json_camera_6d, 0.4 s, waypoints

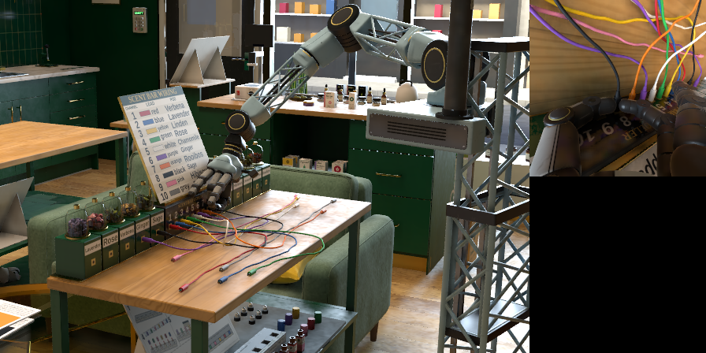R -156 99 2487, -29 92 -26, -27 -34 -90, 3, tips 0 -15 159, 30 98 175, 0 12 161, -30 115 164. Base. Camera 1569, 2 -98 -22
{"arm": {"position": [-0.156, 0.099, 2.487], "rotation": [0.918, 0.189, -0.348, -0.271, -0.341, -0.900], "gripper": 0.003, "thumb": [0.000, -0.015, 0.159], "index": [0.030, 0.098, 0.175], "middle": [0.000, 0.012, 0.161], "ring": [-0.030, 0.115, 0.164]}, "base": [0.000, 0.000, 0.000]}

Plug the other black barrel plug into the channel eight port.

{"arm": {"position": [-0.164, 0.098, 2.490], "rotation": [0.915, 0.183, -0.360, -0.288, -0.330, -0.899], "gripper": 0.000, "thumb": [0.000, 0.002, 0.148], "index": [0.030, 0.098, 0.176], "middle": [0.000, -0.013, 0.143], "ring": [-0.030, 0.107, 0.170]}, "base": [0.000, 0.000, 0.000]}
